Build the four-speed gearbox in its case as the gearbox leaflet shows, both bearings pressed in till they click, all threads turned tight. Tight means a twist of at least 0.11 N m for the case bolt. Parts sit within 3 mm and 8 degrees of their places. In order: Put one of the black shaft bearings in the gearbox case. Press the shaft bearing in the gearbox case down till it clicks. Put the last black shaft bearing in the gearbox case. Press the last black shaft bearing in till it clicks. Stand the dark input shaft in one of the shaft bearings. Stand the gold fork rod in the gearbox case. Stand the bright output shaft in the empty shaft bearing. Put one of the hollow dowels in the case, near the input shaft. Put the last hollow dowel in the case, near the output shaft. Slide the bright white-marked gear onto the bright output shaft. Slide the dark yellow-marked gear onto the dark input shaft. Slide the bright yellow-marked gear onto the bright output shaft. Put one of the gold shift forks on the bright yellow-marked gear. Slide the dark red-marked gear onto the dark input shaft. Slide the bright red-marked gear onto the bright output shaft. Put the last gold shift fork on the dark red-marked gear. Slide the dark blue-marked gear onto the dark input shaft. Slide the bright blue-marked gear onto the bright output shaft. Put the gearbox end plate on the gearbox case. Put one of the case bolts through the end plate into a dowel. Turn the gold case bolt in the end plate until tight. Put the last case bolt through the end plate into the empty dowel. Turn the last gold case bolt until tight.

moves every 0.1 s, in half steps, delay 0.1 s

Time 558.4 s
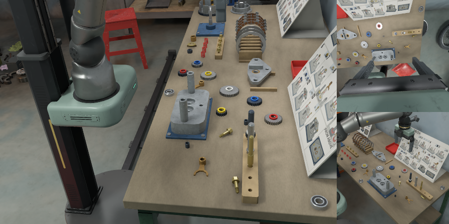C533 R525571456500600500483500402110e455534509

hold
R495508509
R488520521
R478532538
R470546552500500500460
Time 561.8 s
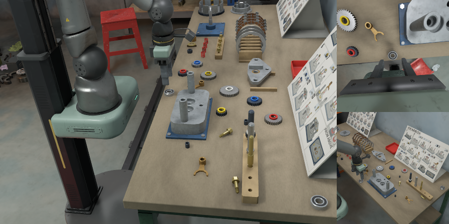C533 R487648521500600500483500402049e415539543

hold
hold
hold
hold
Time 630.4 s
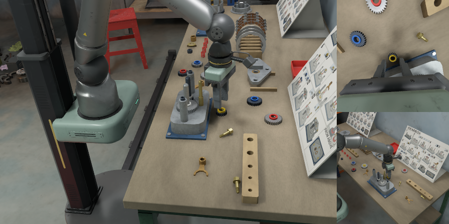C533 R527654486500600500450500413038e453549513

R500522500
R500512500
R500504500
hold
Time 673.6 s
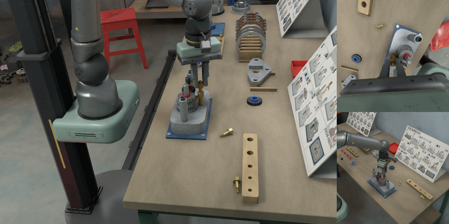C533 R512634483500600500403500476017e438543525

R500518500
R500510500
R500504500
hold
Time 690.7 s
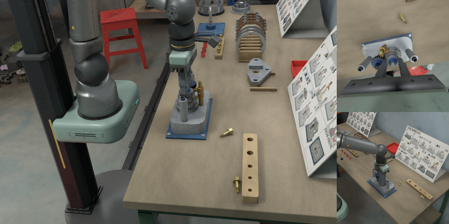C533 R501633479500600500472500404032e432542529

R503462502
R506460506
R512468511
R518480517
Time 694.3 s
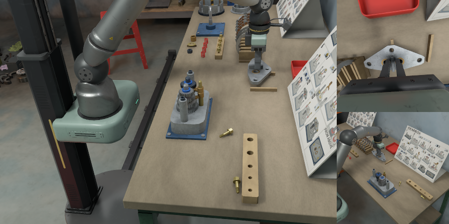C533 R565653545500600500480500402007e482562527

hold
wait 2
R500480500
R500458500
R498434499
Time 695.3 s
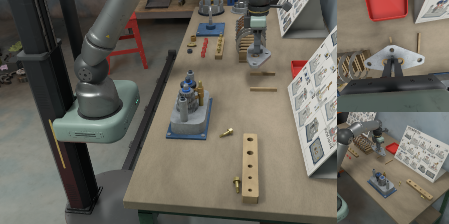C533 R562635541500600500480500402007e474557527

R434470434
R426470425
R426472425
R425472426
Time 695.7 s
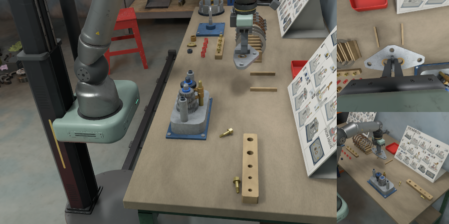C533 R546629526500600500481500402007e458549525

R425472426500498500500
R426472425
R426474425
R424478424
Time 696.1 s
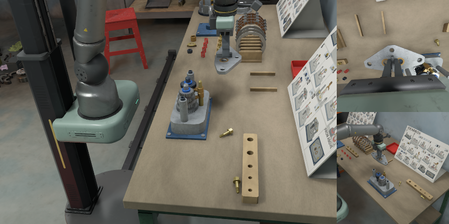C533 R529623510500600500482500402007e443544527

R424482424
R424490424
R425496426499498502500
R435498437
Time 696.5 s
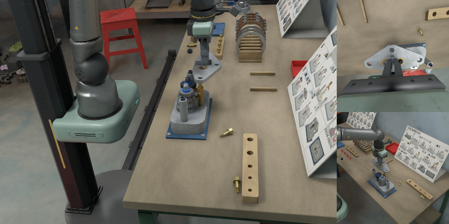C533 R512621493500600500483500402007e433542530

R450500450
R467502465
R480500479
R490500490
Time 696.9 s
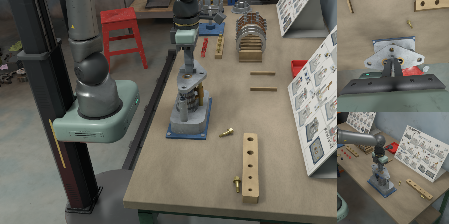C533 R504622485500600500483500401007e430542531

hold
R500498500
hold
hold
R502506501
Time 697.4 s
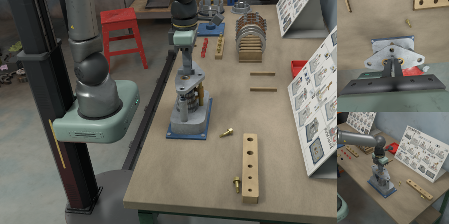C533 R504622484500600500483500401007e429542531

R501512503
R499516502
R500518500
R500520500
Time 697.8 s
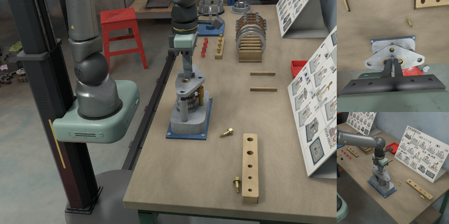C533 R504625484500600500483500401007e430542531

R500518500
R500508500
hold
hold
R500502500500500500513
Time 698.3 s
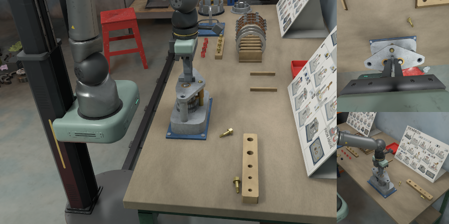C533 R504628484500600500483500401007e431542530

hold
hold
hold
R500492500
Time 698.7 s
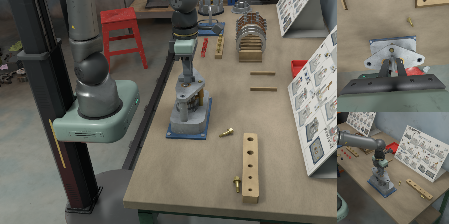C533 R504628484500600500483500401020e431542530

R501476498
R505468496501496503500
R507474492501494503500
R514484487500488507500
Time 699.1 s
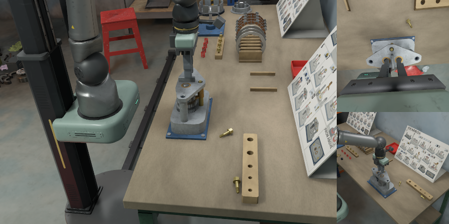C533 R505622484499600500485500401020e431542530

R523490476501480514500
R538504462502468524512
R551520448499456534500e595530423
R558542444495452536500
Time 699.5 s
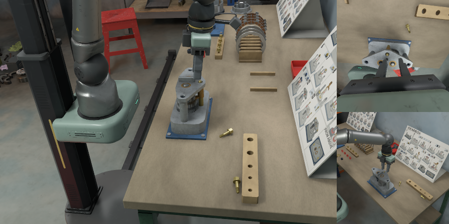C533 R512623476481598498509500400032e446546518

R552562447494456531500
R543574458492460526500
R538580462491464523500
R535578467492470518500
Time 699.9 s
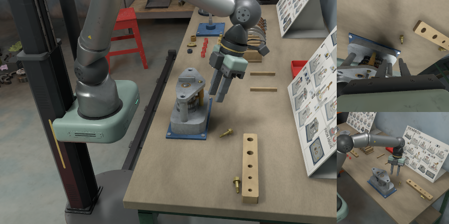C533 R523638465463591485539501408032e465556507

R528566475492476514500
R520546482492482509500
R512530486494488506500
R507518492496494502500
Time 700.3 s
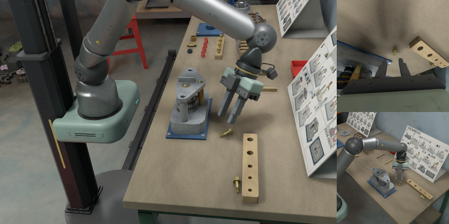C533 R527649461458587475552500414032e474563504

hold
hold
R500498500500500500500
hold
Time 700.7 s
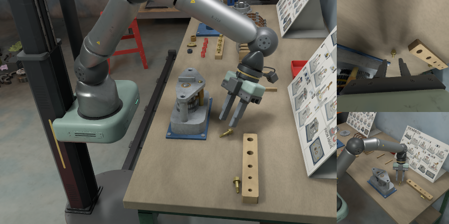C533 R528650460458587474553500415032e475563504

hold
R502512497500514500500
R503524495500524500500
R503530495500518500500
R499528497
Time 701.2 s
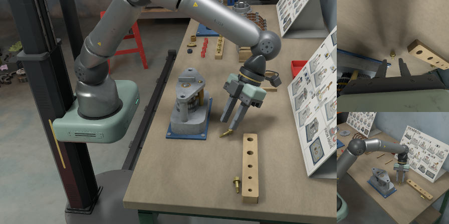C533 R528654460455587478543500410032e478567502

R500524500
R500516500
R500508500
hold
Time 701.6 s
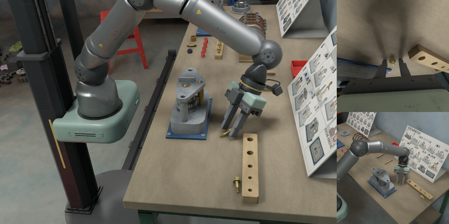C533 R528658459455587479542500409032e479568501

hold
R500500500500500500468
hold
hold
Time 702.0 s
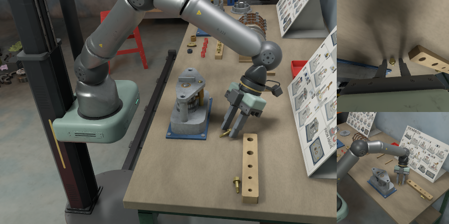C533 R528658459455587479542500409016e479568501

hold
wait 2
R499482502501498498500
R497462505502496497500
R493444517507490488500
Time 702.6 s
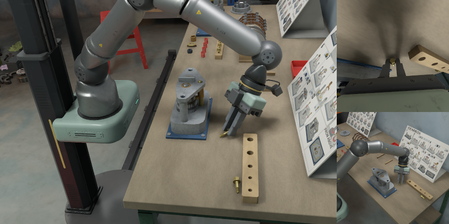C533 R528656460456587479543500410016e477566502

R486434529512482479500
R478424538517474471500
R476422546525468466500
R474420549530466464500
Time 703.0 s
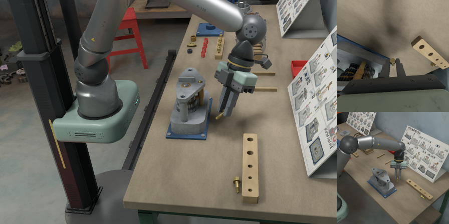C533 R525641467476595483557500418016e457552510

R473420551532466465500
R471426557539462465500
R468432563546458464500
R467448564551456465500
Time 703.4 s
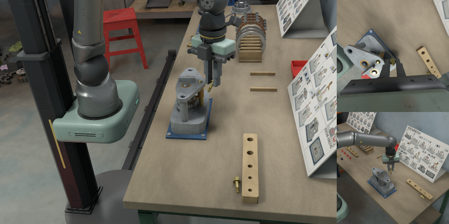C533 R518624479505600506578500437016e438544521

R466468566555454469500
R465488568559454474500
R466502566560454479500
R470508556555460485500
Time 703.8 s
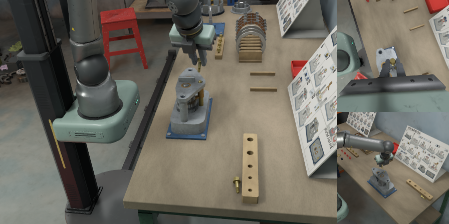C533 R511618494516586549595500468016e435543520

R477510544544468491500
R482508531531478495500
R489506519520486498500
R495504509
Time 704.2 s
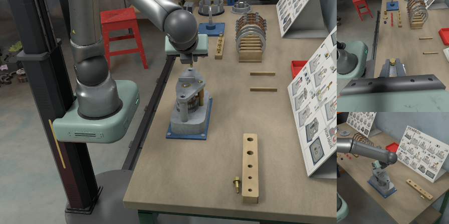C533 R506620503508567574599500489016e438545513

hold
hold
hold
R500506500
R500512500
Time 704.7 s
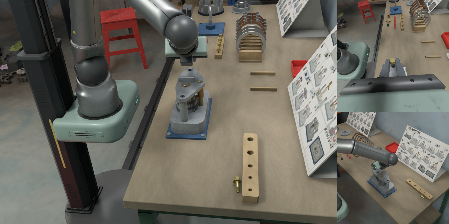C533 R506620503507565576600500491016e438546512

R500518500
R500522500
R500524500
R500520500
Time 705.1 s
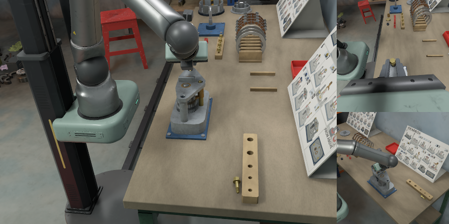C533 R506625503507565576600500491016e439546510

R500512500
hold
hold
hold
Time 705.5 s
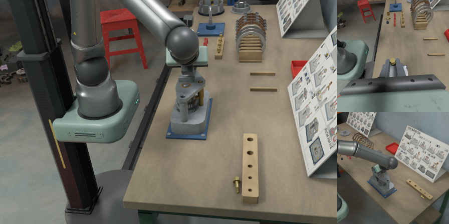C533 R506627503507565576600500491016e440546510

R500500500500500500517
hold
hold
hold
R500498500496494500500
